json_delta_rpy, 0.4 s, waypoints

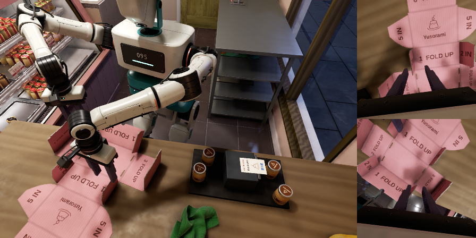R 453 -124 140, 0 4 -100, 50 -87 -4, 37. L 576 80 96, 0 0 -100, 3 -100 0, 56. Base. Camera 811 452 767, -63 -27 -73, -40 91 1

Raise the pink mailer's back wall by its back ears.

{"right": {"position": {"x": 83.2, "y": 0.2, "z": -25.3}, "rotation": {"roll": -2.5, "pitch": 0.0, "yaw": -21.2}}, "left": {"position": {"x": 12.1, "y": 16.7, "z": -2.6}, "rotation": {"roll": 0.1, "pitch": -0.1, "yaw": -0.5}, "grip": 0.30}, "base": {"forward": 0.1, "left": -0.1, "turn_left": 0.0}}
